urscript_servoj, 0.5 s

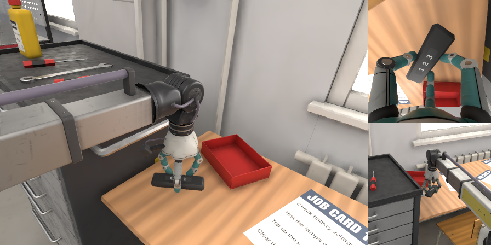R joints 50 122 122 0 -90 -43, 492 -521 87, 0 0 -100, 99 -13 0, 51, tips 0 -38 147, 26 18 145, -26 18 145. Torso joints 603. Camera 14 -492 533, 86 -6 -50, -5 -100 4
servoj([0.8676, 0.122, 0.122, 0.0012, -1.5718, -0.7420])
rq_move(164)
set_thumb([0.000, -0.038, 0.147])
set_index([0.026, 0.018, 0.145])
set_middle([-0.026, 0.018, 0.145])
set_torso([0.603])

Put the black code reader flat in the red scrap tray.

servoj([0.8725, 0.166, 0.166, 0.0017, -1.5715, -0.3868])
rq_move(192)
set_thumb([0.000, -0.025, 0.144])
set_index([0.020, 0.010, 0.143])
set_middle([-0.020, 0.011, 0.142])
